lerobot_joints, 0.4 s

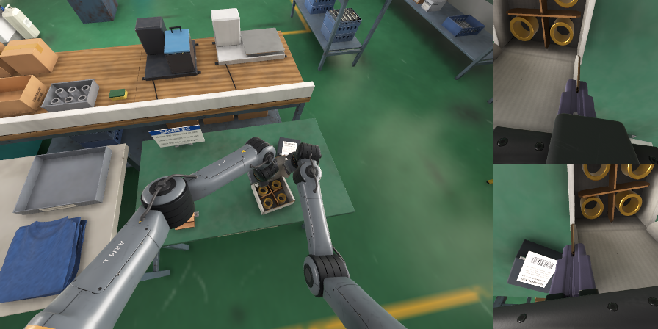R joints 21 -6 0 77 11 -88 -38, 585 -190 984, 17 10 -98, -48 88 0, 2. L joints 64 -7 -87 48 -72 -35 -22, 537 -47 984, 21 7 -98, -32 95 1, 2. Torso joints 632. Base. Head 0 63. Camera 223 0 1745, 45 0 -89, 0 -100 0
{"right_j1.pos": 20.5, "right_j2.pos": -6.1, "right_j3.pos": -0.3, "right_j4.pos": 77.4, "right_j5.pos": 10.6, "right_j6.pos": -87.9, "right_j7.pos": -37.6, "right_grip.pos": 2, "left_j1.pos": 64.0, "left_j2.pos": -6.8, "left_j3.pos": -86.5, "left_j4.pos": 48.2, "left_j5.pos": -71.8, "left_j6.pos": -35.2, "left_j7.pos": -22.5, "left_grip.pos": 2, "t1.pos": 632.3, "forward.pos": 0.0, "left.pos": 0.0, "turn_left.pos": 0.0, "pan.pos": 0.0, "tilt.pos": 63.0}

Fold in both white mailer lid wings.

{"right_j1.pos": 20.6, "right_j2.pos": -6.0, "right_j3.pos": -0.6, "right_j4.pos": 77.1, "right_j5.pos": 11.2, "right_j6.pos": -87.9, "right_j7.pos": -36.7, "right_grip.pos": 0, "left_j1.pos": 63.9, "left_j2.pos": -7.1, "left_j3.pos": -86.0, "left_j4.pos": 47.7, "left_j5.pos": -71.7, "left_j6.pos": -35.1, "left_j7.pos": -21.4, "left_grip.pos": 15, "t1.pos": 632.1, "forward.pos": 0.0, "left.pos": 0.0, "turn_left.pos": 0.0, "pan.pos": -0.1, "tilt.pos": 63.0}
